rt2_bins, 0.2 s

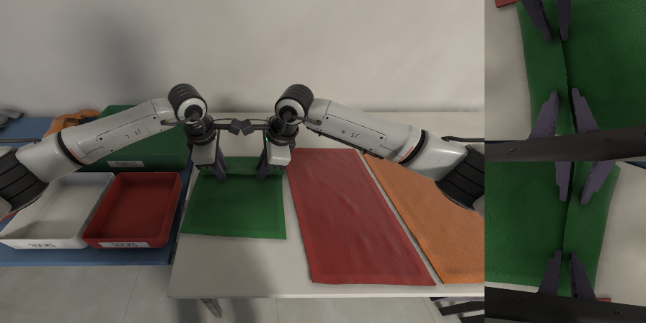R 540 -55 843, 19 17 -97, 98 0 19, 16. L 540 61 843, 18 -18 -97, -98 0 -19, 26. Base. Head 0 46. Camera 151 0 1286, 70 0 -72, 0 -100 0

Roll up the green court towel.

0 130 128 128 128 124 128 237 130 128 128 128 123 128 222 128 128 128 128 128
